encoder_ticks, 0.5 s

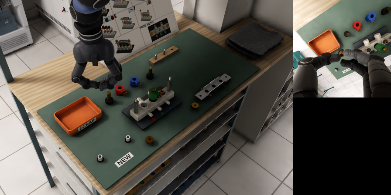R joints 119 0 -121 79 -67 36 -64, 822 126 150, -4 -3 -100, -62 -78 5, 3, tips 0 -16 158, 15 12 161, -15 6 158. Torso joints 605. Base. Camera 297 535 785, 44 -53 -72, -75 -66 4
3404,2046,666,2951,1285,2455,1321,3,0,-16,158,15,12,161,-15,6,158,605,0,0,2048

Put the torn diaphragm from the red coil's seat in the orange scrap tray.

3337,1939,604,2775,1315,2477,971,0,0,-12,156,15,5,157,-15,6,158,605,0,0,2048
